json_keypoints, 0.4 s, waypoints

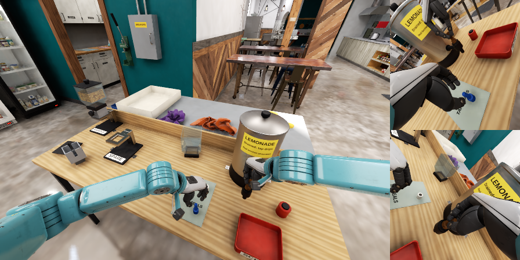R 505 -102 952, 0 1 -100, 94 35 0, 0, tips 16 38 124, 25 51 124, 7 56 127. L 433 81 889, 0 0 -100, -77 64 0, 31, tips 15 -24 124, 24 -70 125, 6 -70 125. Base. Camera 144 19 1410, 80 18 -58, 22 -98 0
{"right": {"points": [505.9, -102.4, 1071.8, 495.9, -105.2, 951.8, 515.1, -98.1, 951.8], "thumb": [15.9, 38.1, 123.8], "index": [24.6, 51.2, 124.4], "middle": [6.6, 56.0, 126.5]}, "left": {"points": [433.5, 81.0, 1008.7, 413.4, 97.7, 888.8, 452.6, 64.8, 888.5], "thumb": [15.1, -23.7, 123.9], "index": [24.1, -69.8, 125.1], "middle": [6.5, -69.8, 124.8]}, "base": [0.0, 0.0, 0.000]}

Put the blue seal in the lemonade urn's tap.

{"right": {"points": [505.0, -101.9, 1092.7, 495.3, -104.7, 972.7, 514.0, -97.7, 972.7], "thumb": [17.5, 56.8, 116.0], "index": [21.6, 44.1, 122.4], "middle": [5.3, 41.8, 119.4]}, "left": {"points": [432.8, 81.0, 1008.8, 412.9, 97.7, 888.9, 451.9, 64.9, 888.7], "thumb": [15.3, -24.0, 123.9], "index": [24.1, -69.9, 125.1], "middle": [6.4, -69.9, 124.8]}, "base": [-0.1, 0.0, 0.000]}
